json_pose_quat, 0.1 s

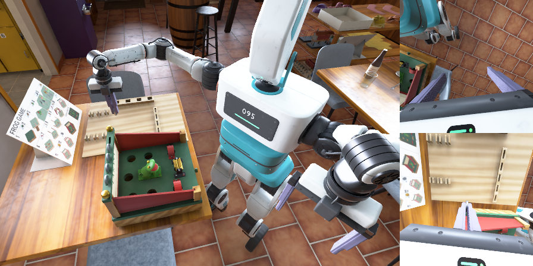R 350 -579 240, -1 0 -100, -80 59 1, 6. L 319 304 419, 0 0 -100, 0 100 0, 128. Base. Camera 647 256 939, -50 -47 -73, -70 71 2
{"right": {"position": [0.350, -0.579, 0.240], "rotation": [0.002, 0.451, -0.893, -0.003], "gripper": 0.006}, "left": {"position": [0.319, 0.304, 0.419], "rotation": [0.001, 0.000, 1.000, 0.000], "gripper": 0.128}, "base": [0.000, 0.000, 0.000]}

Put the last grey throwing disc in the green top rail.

{"right": {"position": [0.394, -0.562, 0.264], "rotation": [0.001, 0.451, -0.893, -0.001], "gripper": 0.000}}
